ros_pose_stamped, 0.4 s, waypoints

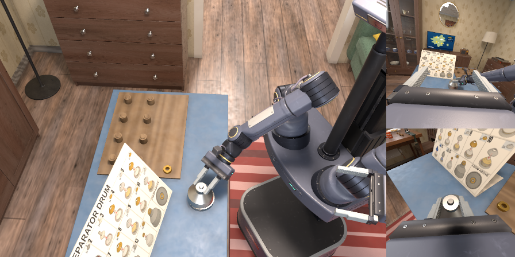R 534 -27 91, 78 26 -56, 34 -94 4, 40. L 300 289 412, 77 -64 -7, -63 -77 8, 110. Base. Camera 816 534 1213, -25 -57 -78, -91 41 0
right_pose: {position: {x: 0.5343, y: -0.0266, z: 0.0914}, orientation: {x: -0.868, y: -0.163, z: -0.464, w: 0.065}}
right_gripper: {position: 0.0403}
left_pose: {position: {x: 0.2998, y: 0.2887, z: 0.4118}, orientation: {x: 0.697, y: -0.219, z: 0.631, w: 0.259}}
left_gripper: {position: 0.1100}
base: {forward: 0.0000, left: 0.0000, turn_left: 0.000}

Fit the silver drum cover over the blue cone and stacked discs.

right_pose: {position: {x: 0.5343, y: -0.0271, z: 0.0949}, orientation: {x: -0.882, y: -0.157, z: -0.437, w: 0.076}}
right_gripper: {position: 0.0290}
left_pose: {position: {x: 0.2999, y: 0.2887, z: 0.4118}, orientation: {x: 0.697, y: -0.220, z: 0.632, w: 0.259}}
base: {forward: 0.0003, left: 0.0002, turn_left: 0.000}
